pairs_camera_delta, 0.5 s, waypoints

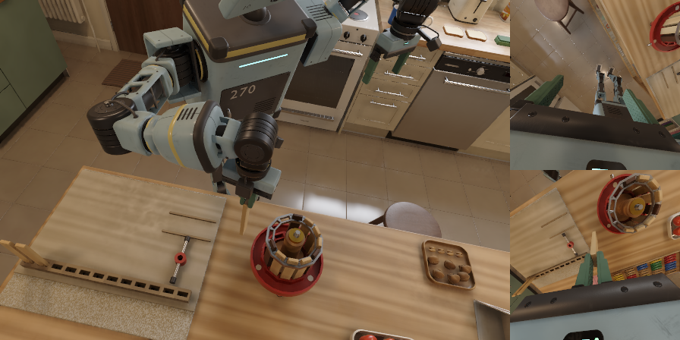R -17 71 707, -10 61 79, 92 35 -16, 9. L 363 -275 874, -9 60 79, -86 35 -36, 110. Base. Camera 986, 9 -61 -79

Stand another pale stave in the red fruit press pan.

R: position x=+79 y=-3 z=+4 rotation rx=+1.0 ry=-6.9 rz=-9.3 grip=-9 | L: position x=+0 y=+0 z=+0 rotation rx=-0.1 ry=+0.0 rz=+0.0 | base forward=+0 left=+0 turn_left=+0.0
